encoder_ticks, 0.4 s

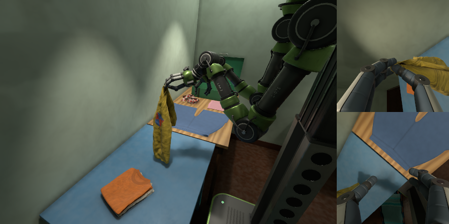R joints 18 -2 128 38 -94 128, 478 -271 354, 17 0 -98, -70 -71 -12, 69, tips 0 -43 145, 12 43 147, -12 43 147. L joints -27 8 131 -15 -104 56, 575 114 503, 87 37 -32, -12 -48 -87, 0, tips 0 4 143, 12 -1 145, -12 -2 146. Torso joints 809. Base. Camera 246 808 742, 37 -81 -46, -90 -43 2
2251,2024,3507,2476,984,3508,69,0,-43,145,12,43,147,-12,43,147,1743,2137,3537,1881,860,2682,0,0,4,143,12,-1,145,-12,-2,146,809,0,0,2048

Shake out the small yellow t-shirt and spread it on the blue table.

2250,2024,3507,2476,984,3508,69,0,-44,145,12,43,147,-12,43,147,1801,2095,3582,1959,853,2449,0,0,-18,130,12,17,135,-12,17,135,809,0,0,2048
